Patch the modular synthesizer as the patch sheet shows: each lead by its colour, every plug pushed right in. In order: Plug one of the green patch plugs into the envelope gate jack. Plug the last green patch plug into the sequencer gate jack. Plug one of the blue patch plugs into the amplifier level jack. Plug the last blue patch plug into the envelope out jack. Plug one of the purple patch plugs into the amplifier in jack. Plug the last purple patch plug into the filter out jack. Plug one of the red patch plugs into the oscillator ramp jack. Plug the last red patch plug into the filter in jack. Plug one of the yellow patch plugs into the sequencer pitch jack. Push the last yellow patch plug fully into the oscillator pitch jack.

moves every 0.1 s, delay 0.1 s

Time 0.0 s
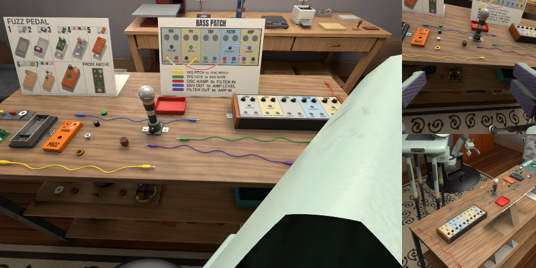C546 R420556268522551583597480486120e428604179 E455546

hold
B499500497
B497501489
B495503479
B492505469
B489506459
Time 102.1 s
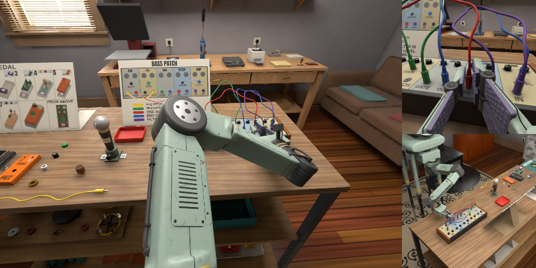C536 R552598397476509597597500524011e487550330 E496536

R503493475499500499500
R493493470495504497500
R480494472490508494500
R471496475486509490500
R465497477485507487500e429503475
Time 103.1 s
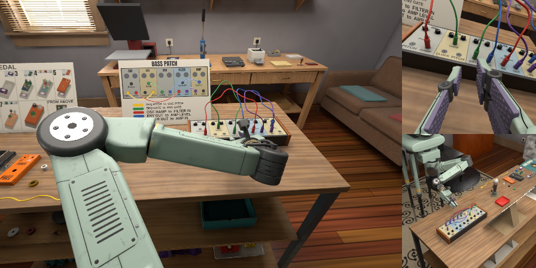C536 R525593372493547588595476520023e439549307 E496536

R452499482488489490500e463507462
R452499482488488491500e467506461
R452499483488487492500e472507463
R451499483487486492500
R451500483487486493500
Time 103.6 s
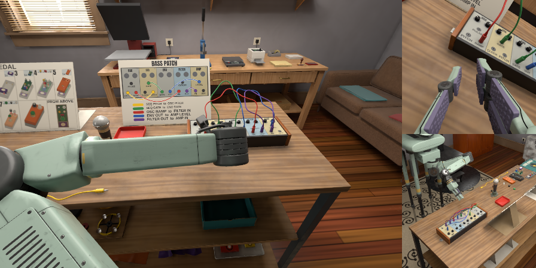C536 R502592363487564575584467543023e424552290 E496536

R451500484486485494500
R453500485486485494500e487501471
R452500485486485494500e490495469
R452500485486486494500e492496471
R452500485485485494500
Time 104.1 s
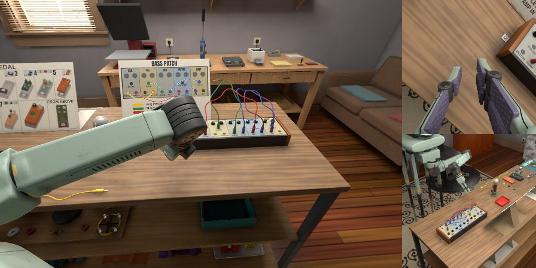C536 R476592354479583552565472571023e415554272 E496536

R452501486485485493500
R454501487485486493500
R453501486485485493500
R454502487486485493500e500493487
R454502488486485492500e500492487
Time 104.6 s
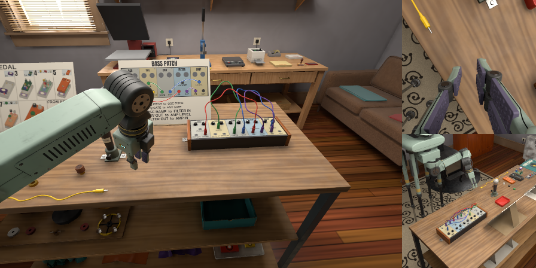C536 R450592347481596521540488591023e412555262 E496536

R456503489488484490500e502487488
R457504490491483489500e501492489
R457505491495482489500
R461508493498482489500
R469513495501485491500
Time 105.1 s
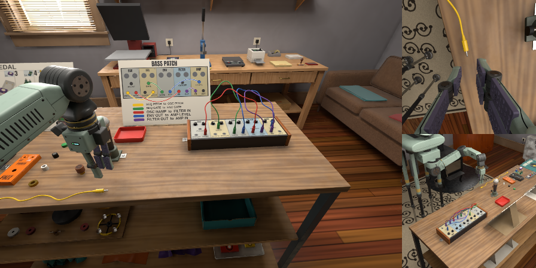C536 R425594341499600498509502600023e411552255 E496536

R478518497502490495500
R490518499502495498500
R497515500
R500510500
hold
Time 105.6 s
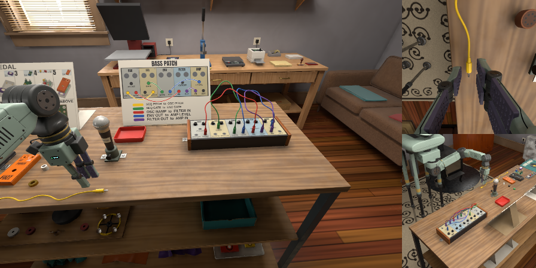C536 R415603339509600501493500600023e409559250 E496536

hold
hold
R501509500
R501519500
R501521500
